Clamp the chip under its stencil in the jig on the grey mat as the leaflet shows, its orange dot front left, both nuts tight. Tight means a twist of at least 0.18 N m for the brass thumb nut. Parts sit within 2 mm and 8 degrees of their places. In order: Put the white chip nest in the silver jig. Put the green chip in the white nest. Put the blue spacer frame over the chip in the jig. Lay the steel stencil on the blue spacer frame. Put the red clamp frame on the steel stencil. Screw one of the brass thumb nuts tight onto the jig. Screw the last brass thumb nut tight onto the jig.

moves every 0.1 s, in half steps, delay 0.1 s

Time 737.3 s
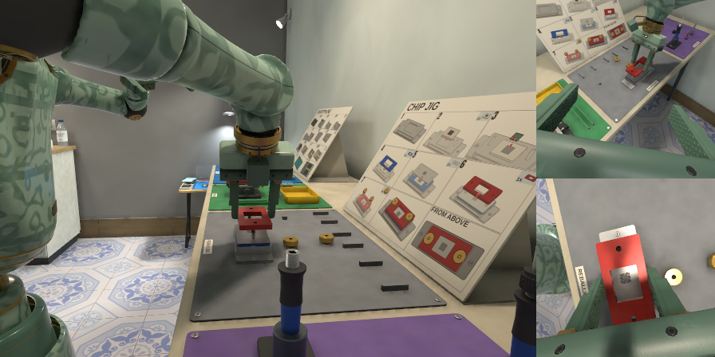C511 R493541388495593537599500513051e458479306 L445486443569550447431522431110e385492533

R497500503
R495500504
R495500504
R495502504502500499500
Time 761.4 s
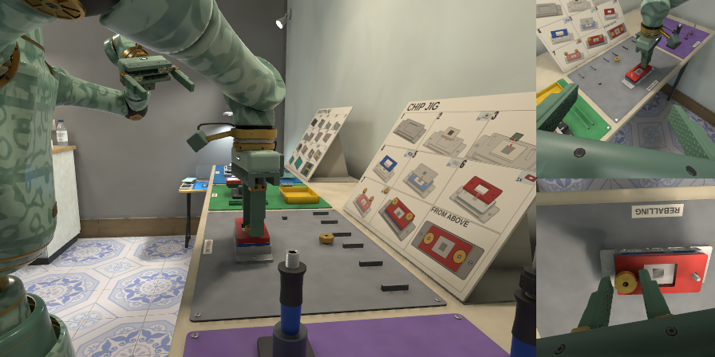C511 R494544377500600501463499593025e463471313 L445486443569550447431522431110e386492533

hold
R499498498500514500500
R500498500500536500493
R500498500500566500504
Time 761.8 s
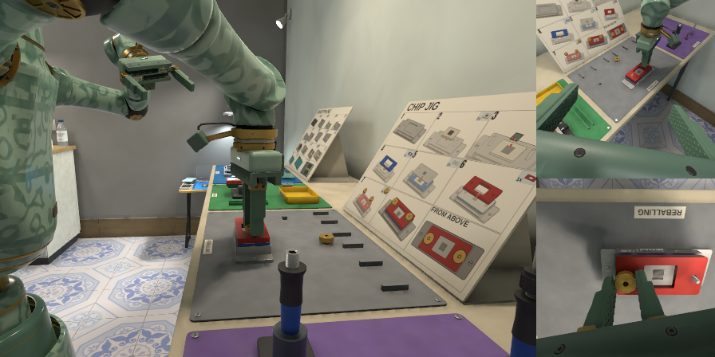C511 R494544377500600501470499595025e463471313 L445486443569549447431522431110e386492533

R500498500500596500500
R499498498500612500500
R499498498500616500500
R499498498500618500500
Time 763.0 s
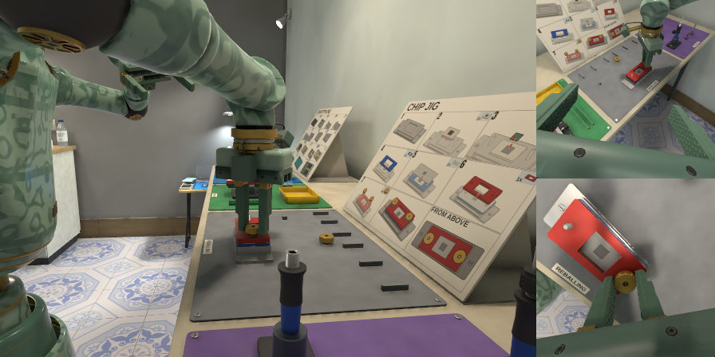C511 R494544377500600501587500451025e463477312 L445486443569550447431522431110e385492533

R499498498500618500500
R497498500500618500500
R497498500500618500500
R497498500500618500500
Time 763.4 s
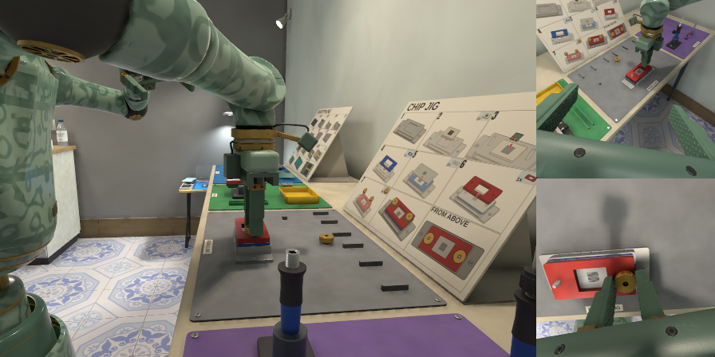C511 R494544377501600501517501402025e463479312 L445486443569550447431522431110e385492533

R497498500500618500500e500504500
R497498500500618500500
R497498500500618500500
R497498500501616502500
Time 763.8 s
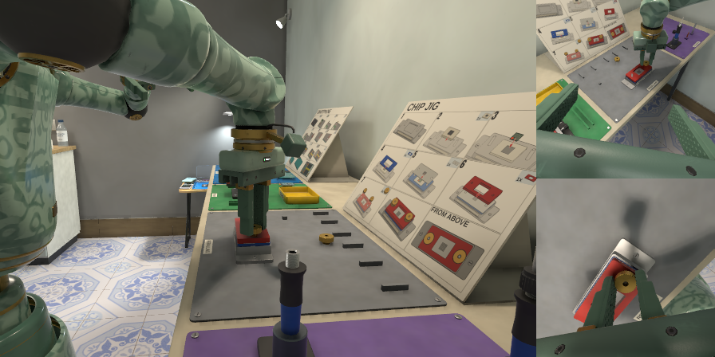C511 R494545377501600501426501432025e462481312 L445486443569550447431522431110e385492533

R498498501501618502500
R498498501500618500500
R498498501500618500500e499502498
R498498501500604500500
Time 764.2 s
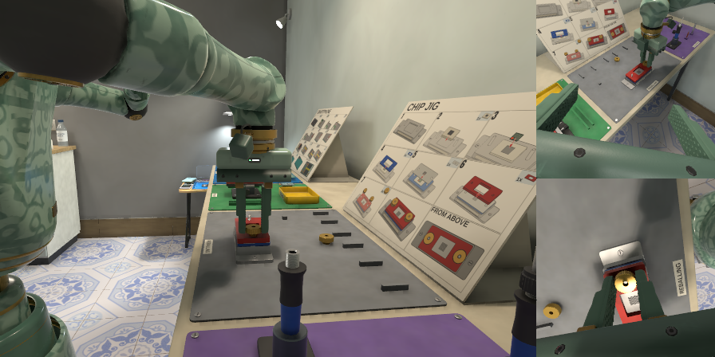C511 R494545377500600501401500514025e462483312 L445486443569550447431522431110e385492533

R498498501500582500500
R498498501500552500500
hold
R500498500500504500500
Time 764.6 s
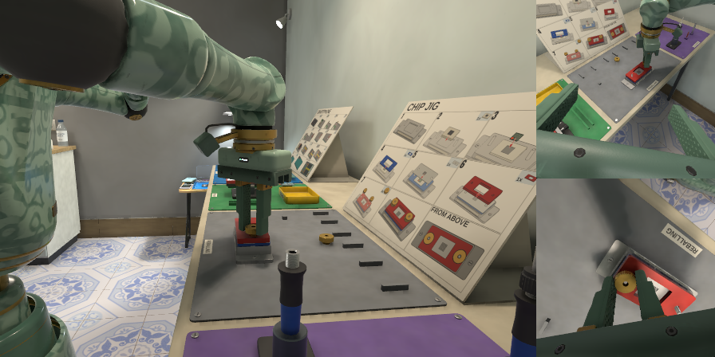C511 R494545377500600501421500562025e462484312 L445486443569550447431522431110e385492533

hold
hold
R498498501500500500510
R498498501500500500508
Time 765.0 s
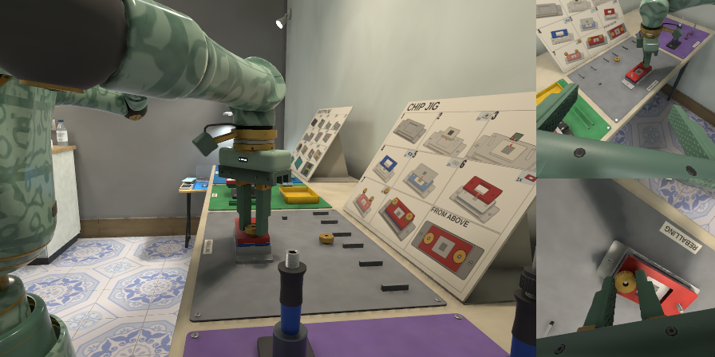C511 R494545377500600501422500562030e462484312 L445486443569550447431522431110e385492533

hold
R499500498
R499500498500486500500
R499498498500462500500
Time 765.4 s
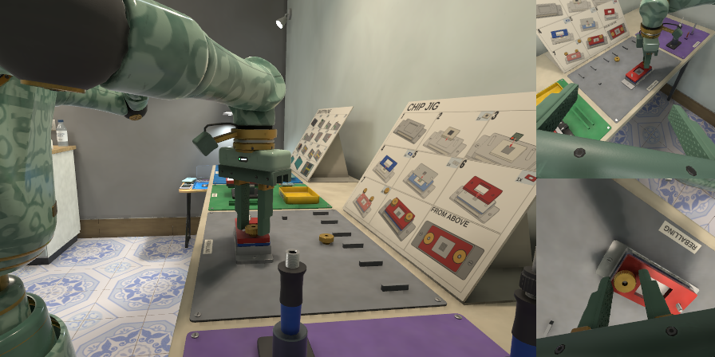C511 R494545377500600501419500559033e462484312 L445486443569550447431522431110e385492533

R500498500500434500500
R500498500500406500500
R500498500500388500500
R499500498500382500500
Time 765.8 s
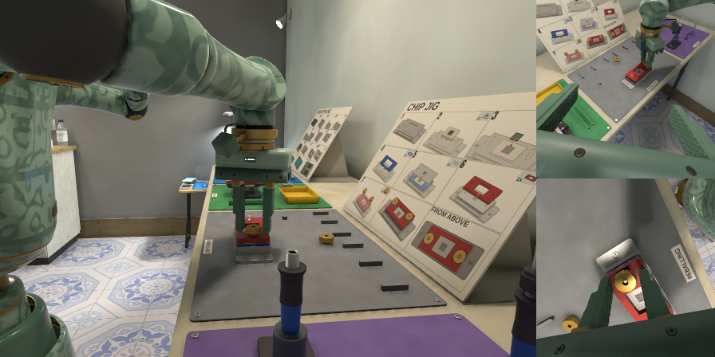C511 R494544377500600501400500509033e462483312 L445486443569550447431522431110e385492533

R499498498502382499500
R497498500500382500500
R498498501500382500500e504486505
R500500500500382500500
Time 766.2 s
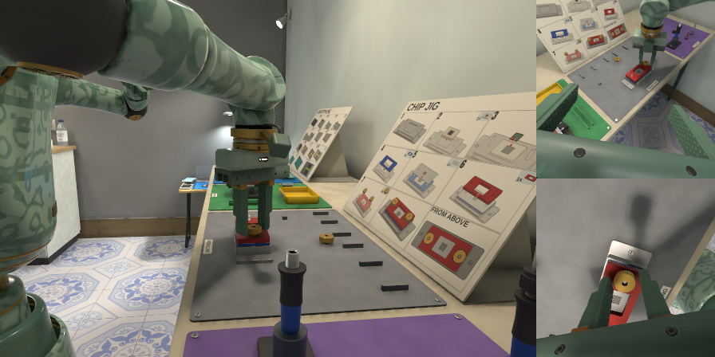C511 R494544377500600501439501421033e462481312 L445486443569549447431522431110e385492533

R500498500502382499500
R500498500502382499500
R499500498500382500500
R500498500500384500500e503486503
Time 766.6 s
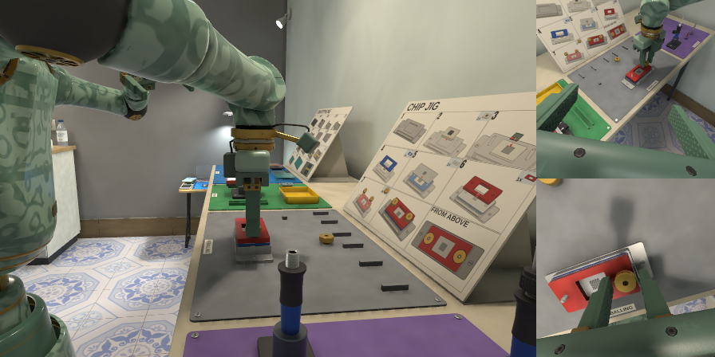C511 R494544377500600501512501401033e462479312 L445486443569550447431522431110e385492533

R500498500500382500500
R499498498500382500500
R497500500500382500500
R500500500502382499500
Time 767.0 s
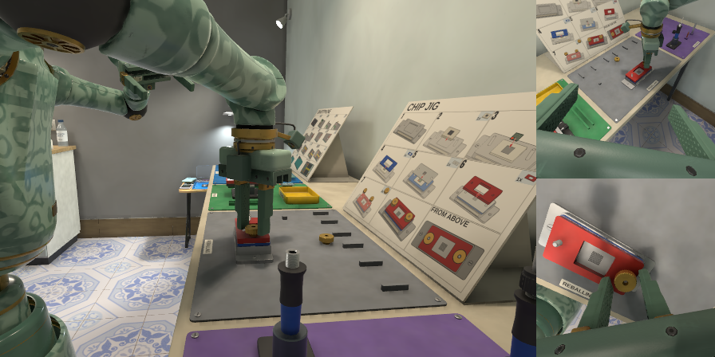C511 R494544377500600501584500446033e463477312 L445486443569549447431522431110e385492533

R500498500502382499500
R499498498500384500500e501486502
R497498500500382500500
R500498500500382500500
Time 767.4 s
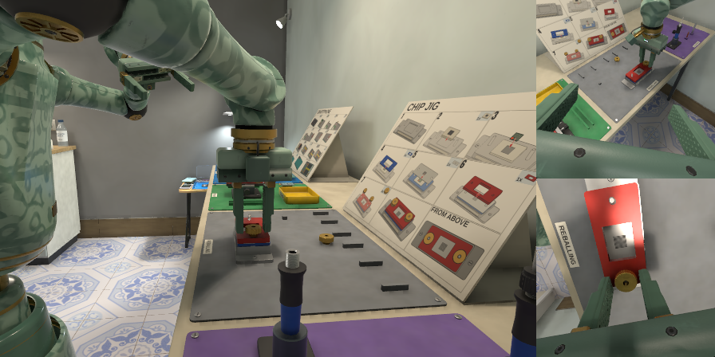C511 R494544377500600501595499531033e463475312 L445486443569550447431522431110e385492533

R500500500500382500500
R500500500500382500500
R498498501500382500500
R497498500500382500500e500486500
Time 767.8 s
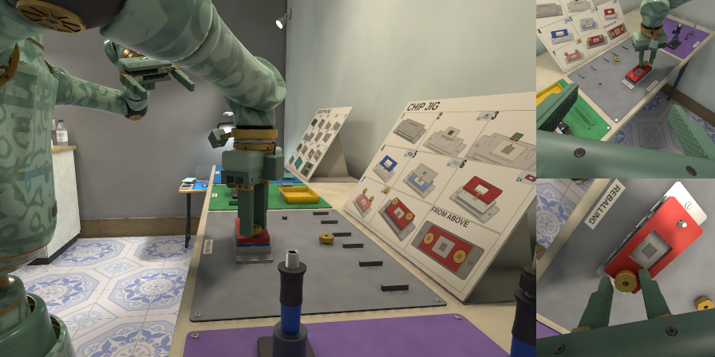C511 R494544377500600501535499594033e463473313 L445486443569549447431522431110e385492533

R499500498500396500500
R500498500500420500500
R500498500500448500486
R499500498500478500500
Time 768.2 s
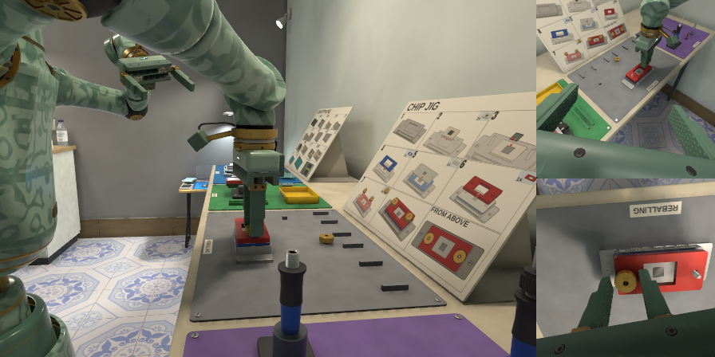C511 R494544377500600501464499593025e463471313 L445486443569549447431522431110e386492533

hold
hold
R499500498500514500493
R500500500500538500504
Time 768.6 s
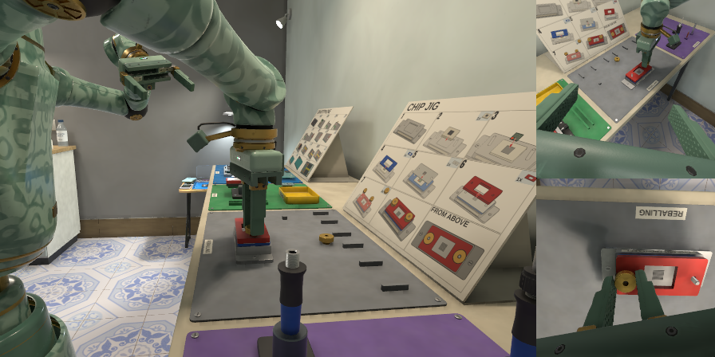C511 R494544377500600501463499593025e463471313 L445486443569549447431522431110e386492533

R500500500500566500500
R499500498500594500500
R499500498500612500500e497502497
R499500498500616500500
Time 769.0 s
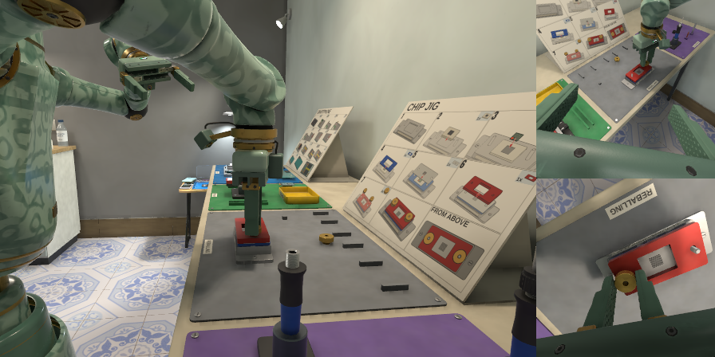C511 R494544377500600501519499598025e463472313 L445486443569549447431522431110e386492533

R499500498500616500500
R499500498500618500500
R499500498500618500500
R499500498500618500500
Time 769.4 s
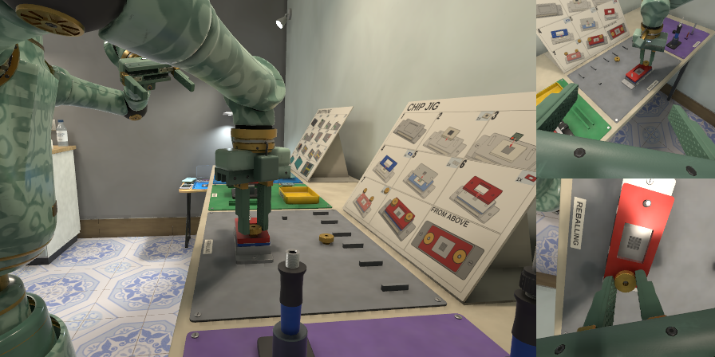C511 R494544377501600501588499547025e463474313 L445486443569550447431522431110e385492533

R499500498500618500500
R499500498500618500500
R499500498500618500500e500504500
R499500498501618502500
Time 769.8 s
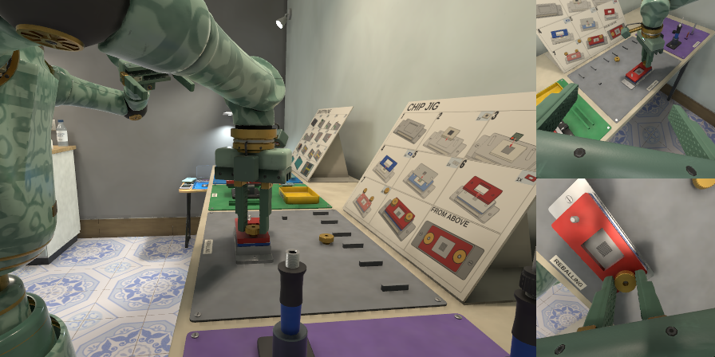C511 R494544377501600501592500462025e463477312 L445486443569550447431522431110e385492533

R499500498501618502500
R499500498500618500500
R497500500498618501500
R497500500498618501500
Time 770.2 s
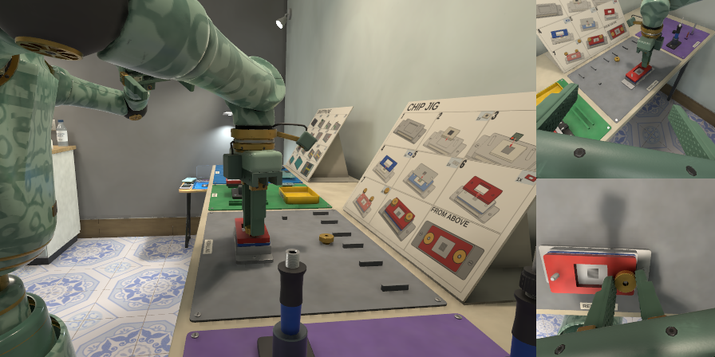C511 R494544377501600501518501402025e463479312 L445486443569550447431522431110e385492533

R497500500500618500500
R497500500500618500500e500504500
R497500500500618500500
R497500500501616502500
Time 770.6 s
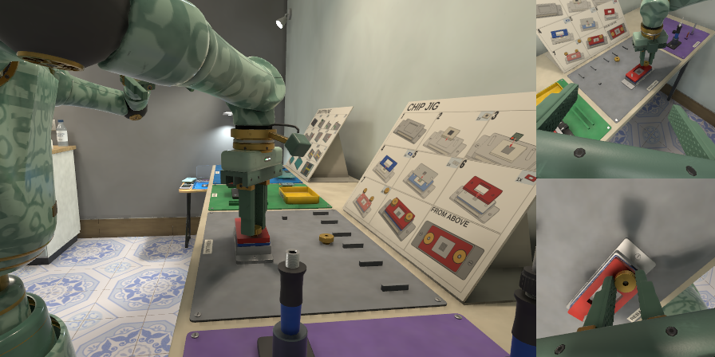C511 R494544377501600501444501417025e462480312 L445486443569550447431522431110e385492533

R497500500501618502500
R497500500500618500500
R498500501500616500500
R498500501500618500500
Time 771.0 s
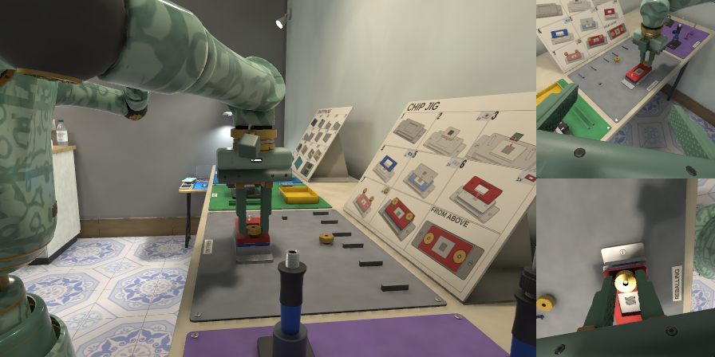C511 R494545377501600501400501491025e462483311 L445486443569550447431522431110e385492533

R498500501500604500500e500504500
R498500501501580502500
R498500501501552502500
R499500498500522500500
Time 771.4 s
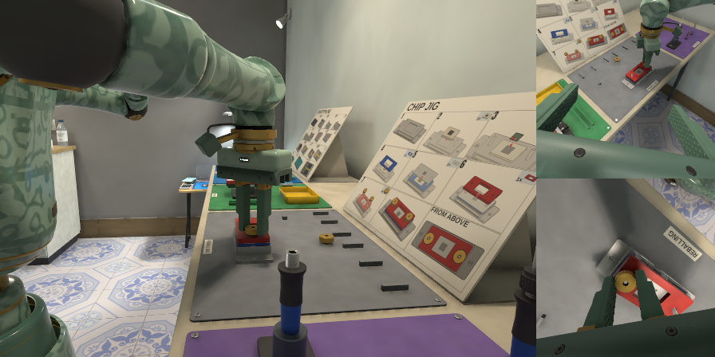C511 R494545377501600501418500557025e462484312 L445486443569550447431522431110e385492533

hold
hold
hold
R498500501500500500510
R498500501500500500508
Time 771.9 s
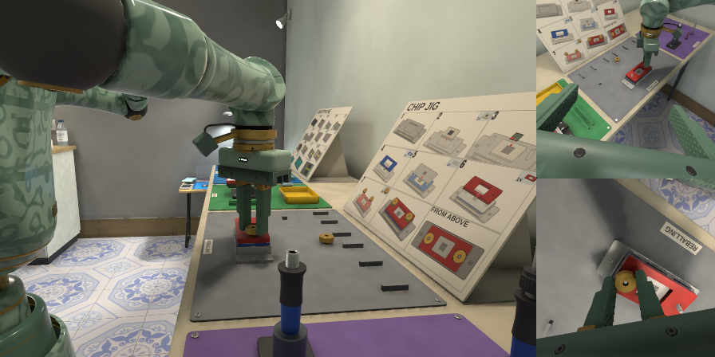C511 R494545377501600501421500561025e462484312 L445486443569549447431522431110e385492533

hold
hold
R499498498500488500500
R499498498500466500500
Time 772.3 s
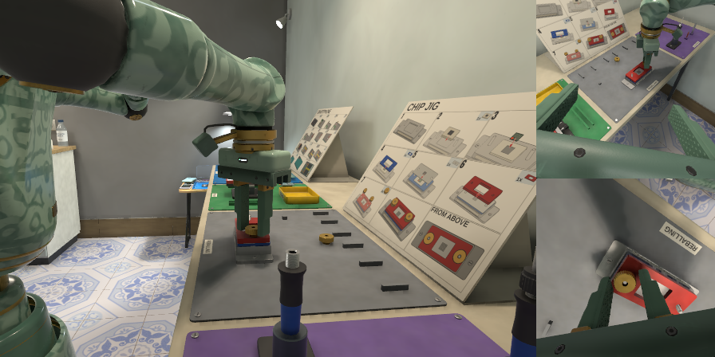C511 R494545377500600501420500560033e462485312 L445486443569549447431522431110e385492533

R500498500500438500500
R500500500500412500500
R500500500500396500500
R500498500500392500500
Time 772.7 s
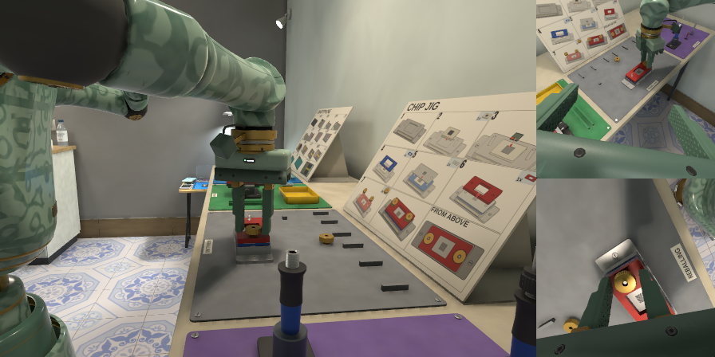C511 R494545377500600501401500512033e462484312 L445486443569549447431522431110e385492533

R499498498500392500500
R499500498500392500500e501486502
R499500498500390500500
R498498501502390499500
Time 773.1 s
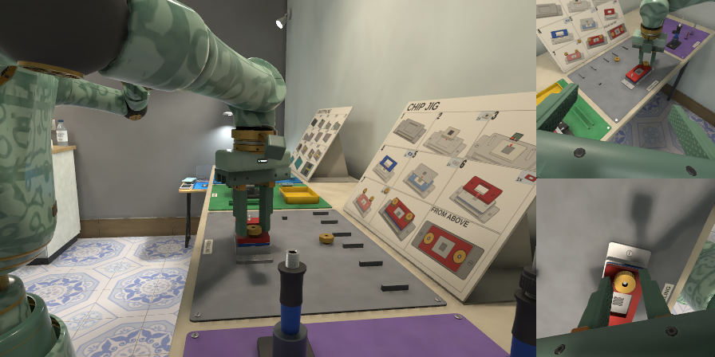C511 R494545377500600501424500435033e462482312 L445486443569549447431522431110e385492533

R498498501502392499500
R500500500500392500500
R500500500500390500500
R499498498500390500500e503486503
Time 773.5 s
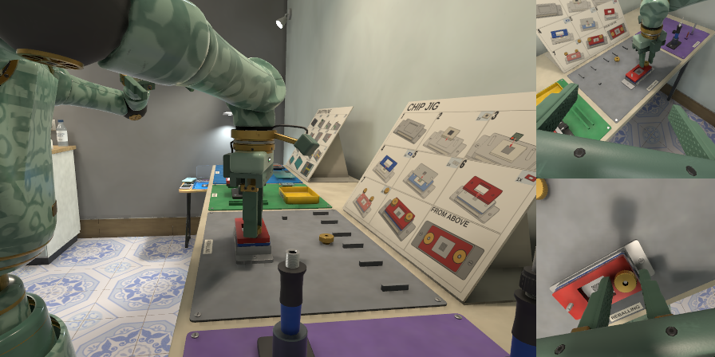C511 R494545377500600501506501400033e463480312 L445486443569550447431522431110e385492533

R499498498500392500500
R500498500502392499500
R500500500502390499500
R499498498500390500500
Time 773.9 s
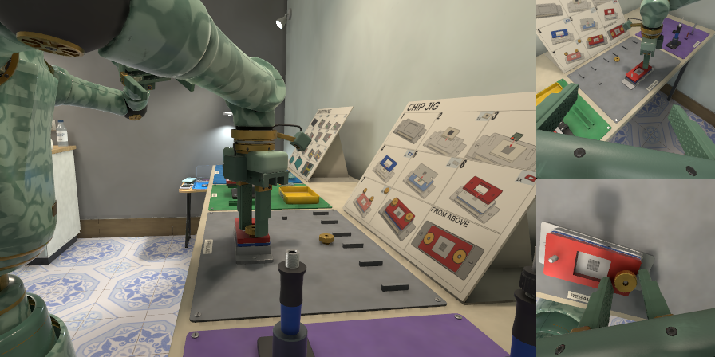C511 R494545377500600501577500436033e463477312 L445486443569550447431522431110e385492533

R499498498500392500500
R500500500500392500500
R500498500500390500500e503486503
R498498501500390500500
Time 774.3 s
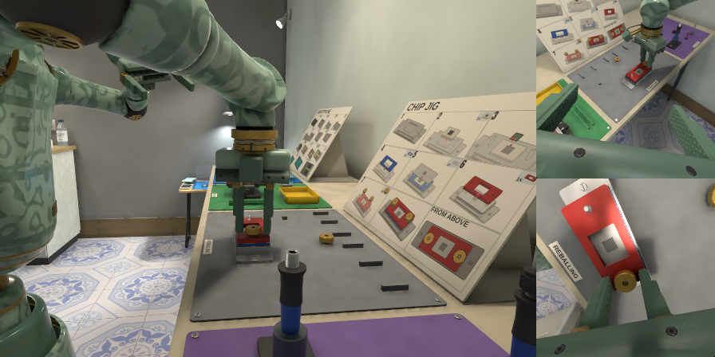C511 R494545377500600501600500503033e463476312 L445486443569550447431522431110e385492533

R498498501502404499500
R499500498500426500500
R499500498500454500486
R498500501500480500500
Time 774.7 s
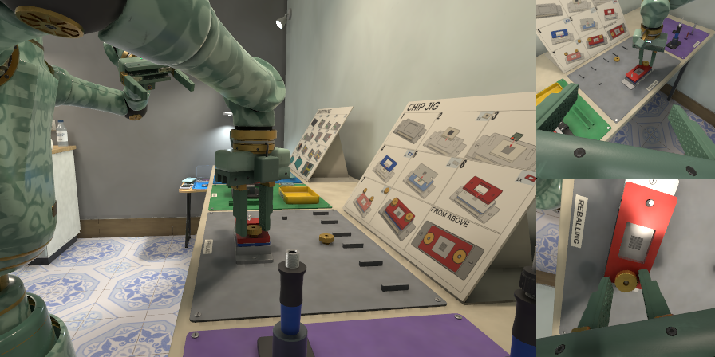C511 R494545377500600501578499562033e463474313 L445486443569549447431522431110e385492533

hold
R497498500
R497498500500512500500
R497498500500536500493
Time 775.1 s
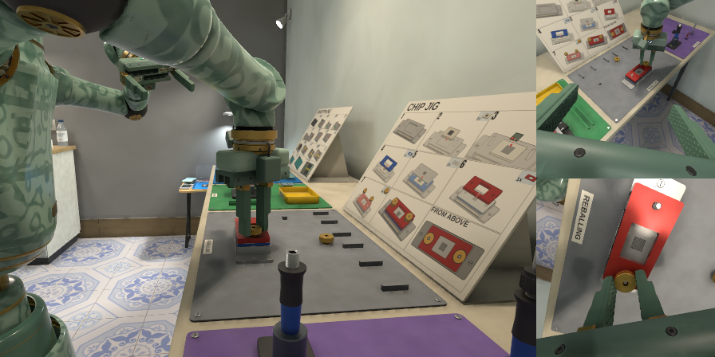C511 R494545377501600501576499565025e463474313 L445486443569550447431522431110e385492533

R497498500500566500504
R497498500500594500500
R497498500500610500500e500504500
R497498500500616500500
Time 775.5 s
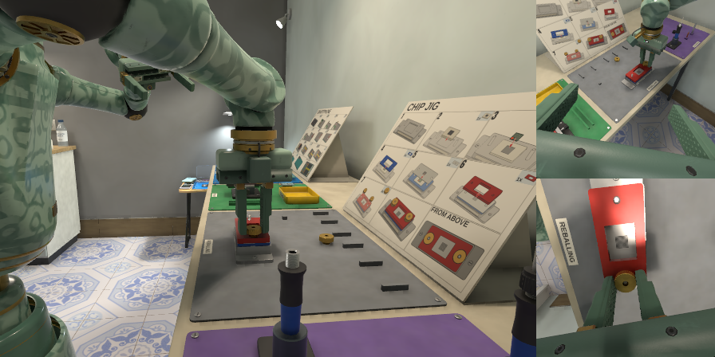C511 R494545377501600501600499505025e463475312 L445486443569550447431522431110e385492533

R497498500501616502500
R497498500501616502500
R497498500500616500500
R500498500500614500500
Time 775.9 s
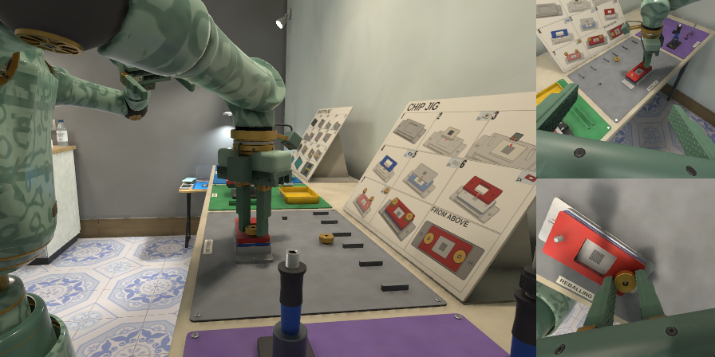C511 R494545377501600501568500427025e463478312 L445486443569550447431522431110e385492533

R500498500500614500500e500504500
R500498500500614500500
R499498498500616500500
R499498498500618500500
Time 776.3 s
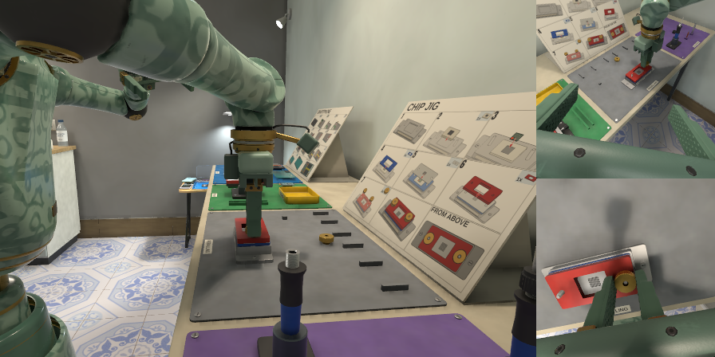C511 R494545377501600501501501400025e463479312 L445486443569549447431522431110e385492533

R499498498501618502500
R499498498501616502500
R499500498500616500500e500502500
R497500500498616501500
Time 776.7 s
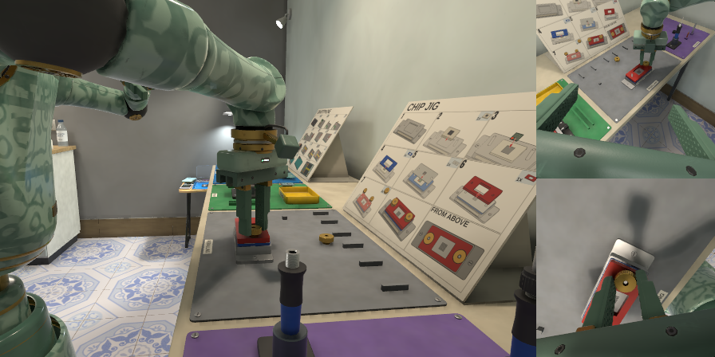C511 R494545377501600501417501444025e462481311 L445486443569550447431522431110e385492533

R497500500498602501500
R499500498500582500500
R499500498500552500500
R497498500500522500500
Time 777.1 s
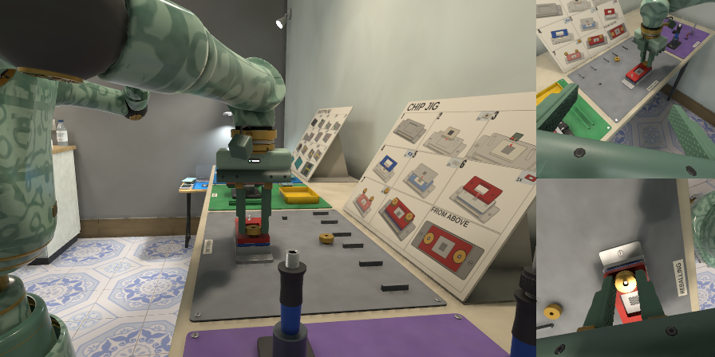C511 R494545377501600501400501500025e462483312 L445486443569550447431522431110e385492533

R498498501
hold
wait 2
R498498501500502500510
R498498501500502500509
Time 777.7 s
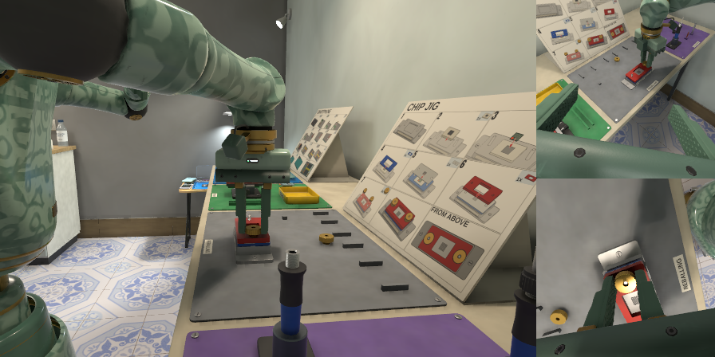C511 R494545377501600501400501503025e462483312 L445486443569550447431522431110e385492533

hold
hold
hold
R499494498
R499486498500498500500
